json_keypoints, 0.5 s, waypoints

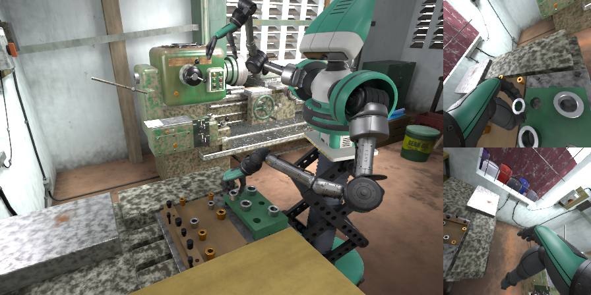R 456 -202 586, 0 0 -100, 100 0 0, 96, tips 15 -12 123, 21 106 124, 4 106 125, -13 107 122, -28 104 102. L 446 115 96, 0 0 -100, -83 56 0, 30, tips 15 -24 124, 24 -69 125, 6 -70 125, -10 -42 56, -22 -42 51. Base. Camera 581 959 683, -9 -90 -42, -99 10 -1
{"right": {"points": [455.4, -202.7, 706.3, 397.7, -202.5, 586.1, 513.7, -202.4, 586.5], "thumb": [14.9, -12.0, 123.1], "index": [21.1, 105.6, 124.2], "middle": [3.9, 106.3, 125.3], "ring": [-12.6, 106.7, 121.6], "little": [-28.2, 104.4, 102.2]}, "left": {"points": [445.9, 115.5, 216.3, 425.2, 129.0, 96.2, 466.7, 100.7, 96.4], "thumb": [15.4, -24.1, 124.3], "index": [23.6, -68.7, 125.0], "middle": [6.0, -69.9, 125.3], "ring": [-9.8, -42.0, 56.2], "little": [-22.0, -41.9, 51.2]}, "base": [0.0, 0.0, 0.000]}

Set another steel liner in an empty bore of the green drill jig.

{"right": {"points": [455.2, -202.7, 706.3, 397.6, -202.5, 586.1, 513.6, -202.4, 586.5]}, "left": {"points": [433.3, 89.7, 205.2, 418.7, 99.5, 85.2, 447.9, 78.8, 85.3], "thumb": [16.4, -41.0, 120.2], "index": [22.6, -61.3, 123.4], "middle": [6.3, -61.1, 122.2], "ring": [-10.0, -41.4, 56.4], "little": [-21.5, -41.6, 51.3]}}
